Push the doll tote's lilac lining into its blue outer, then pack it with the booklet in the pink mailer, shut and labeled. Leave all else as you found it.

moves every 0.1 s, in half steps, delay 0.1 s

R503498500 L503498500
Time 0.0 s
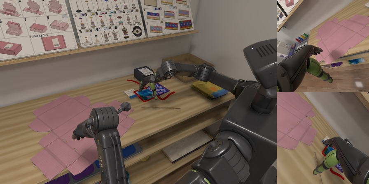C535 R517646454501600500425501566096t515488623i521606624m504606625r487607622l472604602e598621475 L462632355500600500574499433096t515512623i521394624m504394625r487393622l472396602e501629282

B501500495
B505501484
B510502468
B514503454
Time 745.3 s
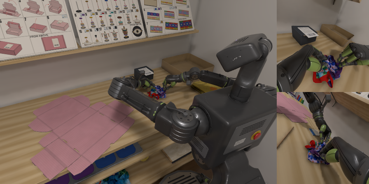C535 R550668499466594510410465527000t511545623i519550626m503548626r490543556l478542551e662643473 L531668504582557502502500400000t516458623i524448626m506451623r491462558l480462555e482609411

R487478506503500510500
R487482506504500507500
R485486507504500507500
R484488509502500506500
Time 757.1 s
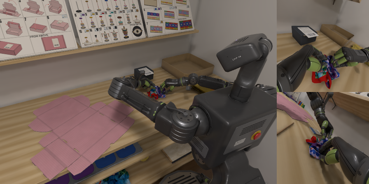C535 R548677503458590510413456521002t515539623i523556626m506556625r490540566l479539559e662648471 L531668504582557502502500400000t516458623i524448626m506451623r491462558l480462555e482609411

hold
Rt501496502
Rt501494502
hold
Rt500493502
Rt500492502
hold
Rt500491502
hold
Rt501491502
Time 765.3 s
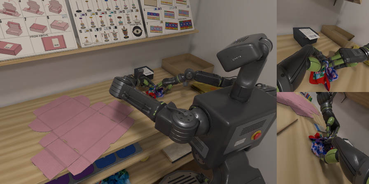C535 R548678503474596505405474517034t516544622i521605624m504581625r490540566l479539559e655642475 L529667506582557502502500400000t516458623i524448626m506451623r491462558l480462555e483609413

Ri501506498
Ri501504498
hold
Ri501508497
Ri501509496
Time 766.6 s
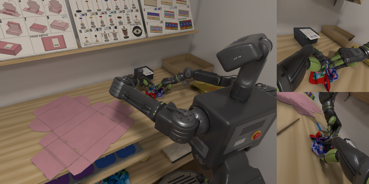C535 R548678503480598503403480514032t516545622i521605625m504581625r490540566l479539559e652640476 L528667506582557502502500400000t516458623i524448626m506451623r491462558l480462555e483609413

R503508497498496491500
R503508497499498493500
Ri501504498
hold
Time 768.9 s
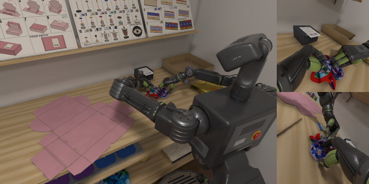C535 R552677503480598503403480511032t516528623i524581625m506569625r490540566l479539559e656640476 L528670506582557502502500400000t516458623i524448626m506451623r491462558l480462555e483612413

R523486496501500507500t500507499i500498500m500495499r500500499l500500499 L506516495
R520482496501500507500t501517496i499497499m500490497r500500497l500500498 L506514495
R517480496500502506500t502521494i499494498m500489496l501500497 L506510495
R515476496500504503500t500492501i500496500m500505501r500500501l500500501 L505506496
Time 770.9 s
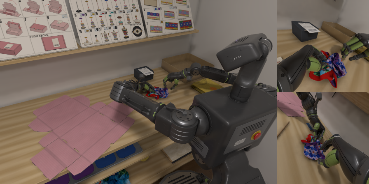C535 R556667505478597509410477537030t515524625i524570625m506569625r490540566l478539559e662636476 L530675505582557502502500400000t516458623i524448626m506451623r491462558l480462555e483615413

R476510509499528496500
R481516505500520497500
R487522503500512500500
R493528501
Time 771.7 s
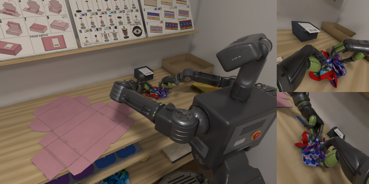C535 R549676507483598512421479557030t515524625i524570625m506569625r490540566l478539559e652642476 L530675505582557502502500400000t516458623i524448626m506451623r491462558l480462555e483615413

hold
hold
Rt500506500i500496500m500495500
hold
Rt500506500i500496500m500495500
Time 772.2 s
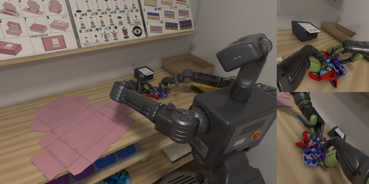C535 R549677507483598512420479557023t515528625i524567625m506565625r490540566l478539559e652643475 L530675505582557502502500400000t516458623i524448626m506451623r491462558l480462555e483615413

Rt500505500i500496500m500495500
R502498499t500505500i500496500m500495500 L502498499
Rt500505500i500496500m500494500
Rt500505500i500495500m500494500
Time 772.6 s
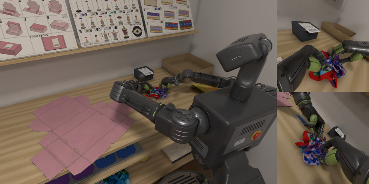C535 R549677507483598512420479557012t515534625i524562625m506559626r490540566l478539559e652643475 L530675505582557502502500400000t516458623i524448626m506451623r491462558l480462555e483615413

Rt500505500i500495500m500494500
Rt500505500i500495500m500494500
Rt500506500i500495500m500494500
Rt500507500i500495500m500493499
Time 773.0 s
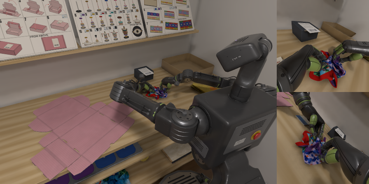C535 R549677507483598512420479557002t516538625i524557626m506554626r490540566l478539559e652643475 L530675505582557502502500400000t516458623i524448626m506451623r491462558l480462555e483615413

Rt499508499i500494500m500493499
Rt499504498i500493499
Ri499492498m499496497
Rt500512496i498495498m499492496
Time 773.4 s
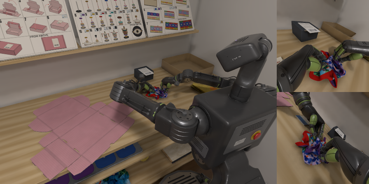C535 R549677507483598512420479557000t515536626i525551626m507552628r490540566l478539559e652643475 L530675505582557502502500400000t516458623i524448626m506451623r491462558l480462555e483615413

Rt501523493i497493497m498488494r500500498l500501498
Rt503532488i496489495m498484492r500500497l501500497
Rt503533486i496487494m498483490l501501497
Ri497486494r500500497l501501498
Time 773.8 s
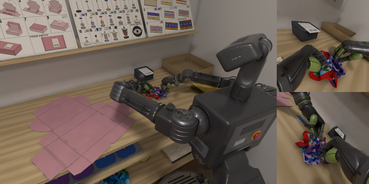C535 R549677507483598512420479557000t515539626i523552626m506552628r490540564l479539557e652643475 L530675505582557502502500400000t516458623i524448626m506451623r491462558l480462555e483615413

R502500499r500500497l501500498
Rr500500497l500500498
R502500499r500500497l500500498
R502500499i495487494l500500498
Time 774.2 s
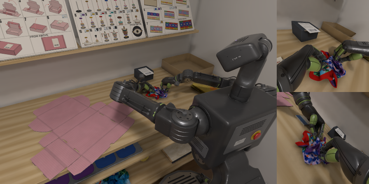C535 R549677507483598512420479557000t516539626i525551626m508552628r491540560l479540554e652643475 L530675505582557502502500400000t516458623i524448626m506451623r491462558l480462555e483615413

Rr500501497l500501498
R503500497l500501498
R503502497
Rr499501499l500501499
hold
Rr499502499
hold
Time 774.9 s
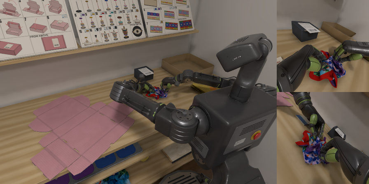C535 R549677507483598512421479557000t516539626i524552626m508552628r490542556l478542551e652643475 L530675505582557502502500400000t516458623i524448626m506451623r491462558l480462555e483615413

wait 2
R500496497500498497500
R499490496500496497500
R498480494500492500500
R498470491500488503500
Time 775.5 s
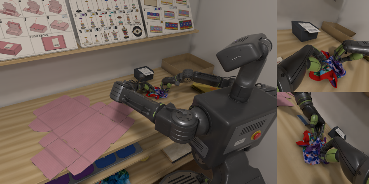C535 R549676507484598511419480555000t516539626i524552626m508552628r490543556l478542551e652642476 L530675505582557502502500400000t516458623i524448626m506451623r491462558l480462555e483615413

R497464487501484502500
R494462484500482500500
R492462481500482500500
R492468481500484500500
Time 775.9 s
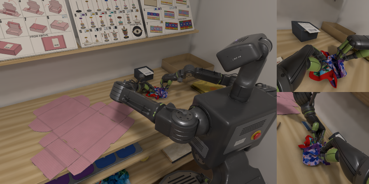C535 R548668504482598509412480544000t516539626i524552626m508552628r490543556l478542551e653638477 L530675505582557502502500400000t516458623i524448626m506451623r491462558l480462555e483615413

R493476485500488500500
R495482488500492500500
hold
hold
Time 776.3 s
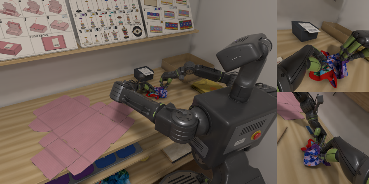C535 R547664501481598508410480538000t516539626i524552626m508552628r490543556l478542551e652636478 L530675505582557502502500400000t516458623i524448626m506451623r491462558l480462555e483615413

hold
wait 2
R500494497500496500500
R499488498500492500500
R499480498500488500500
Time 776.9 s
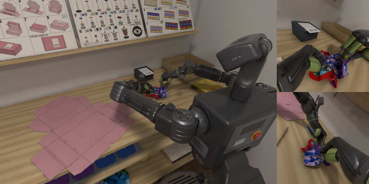C535 R547664501481598508409480536000t516539626i524552626m508552628r490543556l478542551e652636478 L530675505582557502502500400000t516458623i524448626m506451623r491462558l480462555e483615413

R497474497500482500500
R497472497500480500500
R497474497500482500500
R499480498500486500500
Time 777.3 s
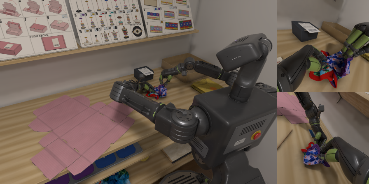C535 R546658501480598504405480522000t516539626i524552626m508552627r490543556l478542551e651632479 L530675505582557502502500400000t516458623i524448626m506451623r491462558l480462555e483615413

R499484498500490500500
Re497490503
hold
hold
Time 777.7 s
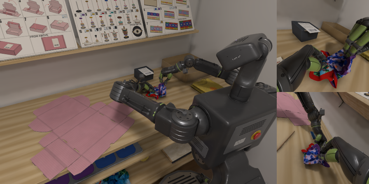C535 R545656501480598504404480518000t516539626i524552626m508552627r490543556l478542551e650631480 L530675505582557502502500400000t516458623i524448626m506451623r491462558l480462555e483615413

hold
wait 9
R500504497501498502500
R499510498501498504500
R499520498502498509500
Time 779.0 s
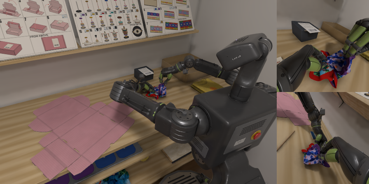C535 R545657501479598504404479517000t516539626i524552626m508552627r490543556l478542551e650631479 L530675505582557502502500400000t516458623i524448626m506451623r491462558l480462555e483615413

R497528500502498512500
R497534500502498512500
R497534500503498513500
R494532500503496513500
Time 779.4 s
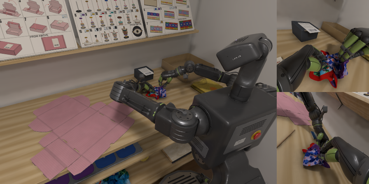C535 R544664501471596505406471516000t516539626i524552626m508552627r490543556l478542551e652636478 L530675505582557502502500400000t516458623i524448626m506451623r491462558l480462555e483615413

R494530500502496512500
R493526501501498510500
R493522501502498509500
R493518501502498509500
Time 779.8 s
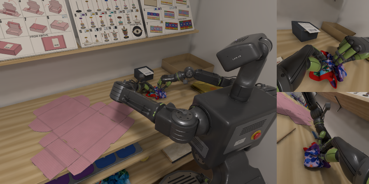C535 R542671502463593505408462513000t516539626i524553626m508552627r490543556l478542551e654643475 L530675505582557502502500400000t516458623i524448626m506451623r491462558l480462555e483615413

R493518501502498509500
R494518502502498509500
R494518502501498507500
R494512500500498506500
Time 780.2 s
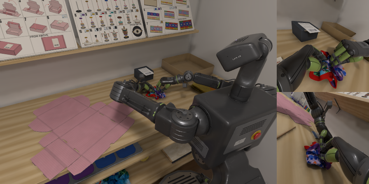C535 R541675502457590506410457511000t516539626i524553626m508552627r490543556l478542551e654646473 L530675505582557502502500400000t516458623i524448626m506451623r491462558l480462555e483615413

R497508500501498504500
R499504498
hold
hold
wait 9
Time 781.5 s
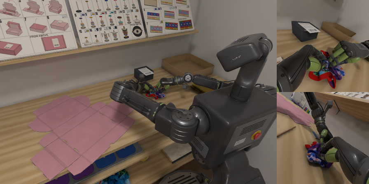C535 R540676502455589505411455510000t516539626i524553626m508552627r490543556l478542551e653648472 L530675505582557502502500400000t516458623i524448626m506451623r491462558l480462555e483615413

R499502498499502496500 L499498498
R499502498498502491500 L494498500
R497504497498502486500 L493498501
R497504497499502480500 L494498500
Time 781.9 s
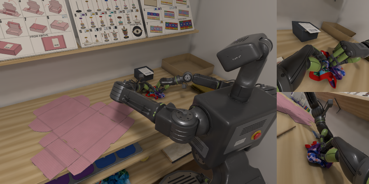C535 R540676502460591505409460512000t516539626i524553626m508552627r490543556l478542551e652647474 L529675505582557502502500400000t516458623i524448626m506451623r491462558l480462555e483615413

R497506497496502477500 L496498498
R497506497496504477500 L497498500
R499506496499504483500
R500508497498502488500
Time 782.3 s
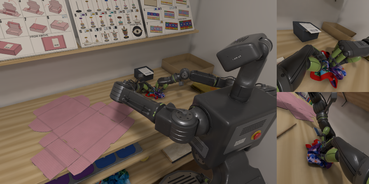C535 R539676502473596504405472514000t516539626i524553626m508552627r490543556l478542551e648643476 L529675505582557502502500400000t516458623i524448626m506451623r491462558l480462555e483615413

hold
R503508497499500496500
hold
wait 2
Rt502531487
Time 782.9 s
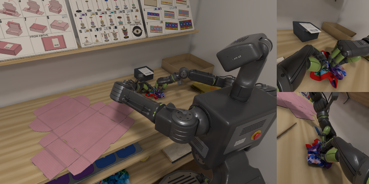C535 R539677502476597504404475515000t516539626i524553626m508552627r490543556l478542551e646642476 L529675505582557502502500400000t516458623i524448626m506451623r491462558l480462555e483615413

R505508496499502496500t500516495i500499500m499497497r500500502l500499501
R505508496498504491500t498480502i502528503m500528502r501497503l501499504
R505508496498504488500t498453498i501546500m500545500r500498505l501498507
R505508496498504488500t499444496i499548496m499551498r500499504l500499504
R505510496498502488500t500442491i497538491m497549495r500500503
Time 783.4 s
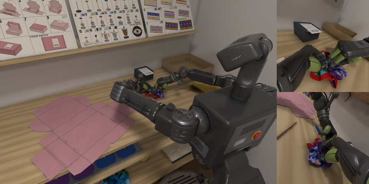C535 R540676502481598503403480517034t515528627i525585629m507569627r490540560l479540556e645640477 L527675506582558503504501400000t516458623i524448626m506451623r491462558l480462555e483615413

R506514500497502487500t502446487i497529490m497549492r500500502l500500502
R503514503497502487500t503458485i496521491m497548490r500500502
R500508503498502488500t503473486i495514492m497545488r500500502
R496500501498502488500t501498499i494508495m497540488r500500502e480482507
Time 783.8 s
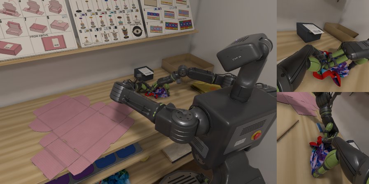C535 R542677501489599502402489517096t516475617i526612622m506593625r490540563l478540558e644638478 L525676506581558504505500400000t516458623i524448626m506451623r491462558l480462555e483615413

R494498502497502487500t499513507i495504498m497537489r500500502l501499501
R494498502497502487500t498518509i496501499m497536489
R494500502498502488500t499514506i496499500m497535488r500500501
R494502502498502488500t499507503i496496502m497534488
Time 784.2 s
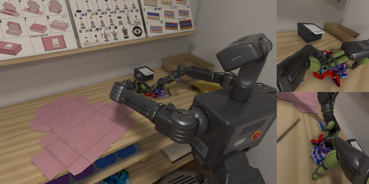C535 R544677501496600501402496517096t516480620i524617619m506603625r490540565l479539560e642636479 L524676506581559505505500400000t515458623i524447626m506451623r491462558l480462555e483615413

R494502502497502490500i497494502
R496502501497502490500i497493503
R496504501i498492503
R496504501498502491500i499490504
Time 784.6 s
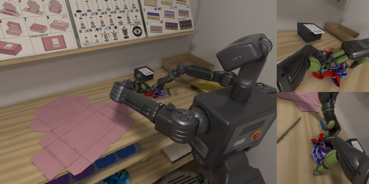C535 R545676501500600500401500517096t515487623i522614620m507606625r490540566l479539560e641634479 L525676506581559504505500400000t515458623i524447626m506451623r491462558l480462555e483615413

R498504501497502490500i499489504
R498504501497502490500i499488504m496530488
R498504501498502491500i499488504
R500504500499504490500i499487504
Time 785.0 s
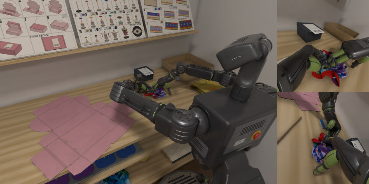C535 R546676501503600499402503517096t515488623i523609622m507608625r490540566l479539560e641633479 L525676506581558504505500400000t515458623i524447626m506451623r491462558l480462555e483615413

R500504500499504490500i499487504m496527488
R500504500498502491500i499490503m496525489
R498504501i500494501m496522490
R500504503498502494500m496520491
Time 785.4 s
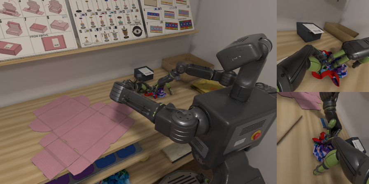C535 R547676500506600499402506518096t515488623i522596627m507613624r490540566l479539560e641633480 L525676506581558504505500400000t515458623i524447626m506451623r491462558l480462555e483615413

R501502502i500499500m496519492
R503502500i500502500m496517493
R503502500i501502500m496515494
R503502500m495513494
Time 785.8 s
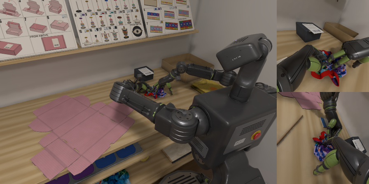C535 R548676500507600499402507517096t515488623i522594627m507615624r490540566l479539560e641632480 L526676506581558504504500400000t516458623i524447626m506451623r491462558l480462555e483615413

R503502500i501503499m495511495
R503502500i501508498m495509496
R504502502i500509498m496507497
R504502502i500507498m496506498 Li493523488
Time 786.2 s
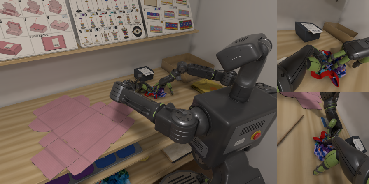C535 R549676500507600499402507517096t515488623i524599626m506615623r490540566l479539560e642632480 L527676506581558503504500400000t516458623i524447626m506451623r491462558l480462555e483615413

R507502502m496504499
R507502502m497503499 L513494494
R507502502m497501500
R508502501m497499500
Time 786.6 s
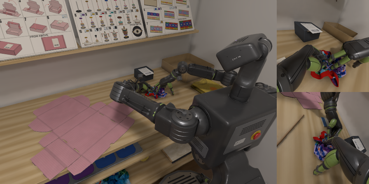C535 R550676500507600499402507517096t515488623i523603625m506615623r490540566l479539560e643632480 L527676506582558503503500400000t516458623i525448626m506451623r491462558l480462555e483615413

R508502501m497498501
R507502502m497497501
R507502502m497497501
R506500500m498497501
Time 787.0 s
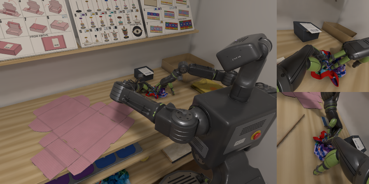C535 R551676500508600499402508517096t515488623i523603625m505612624r490540566l479539560e644633480 L528676505582557502503500400000t516458623i525448626m506451623r491462558l480462555e483615413

Rm499497501
Rm500497501
Rm500496500
Rm501496500
hold
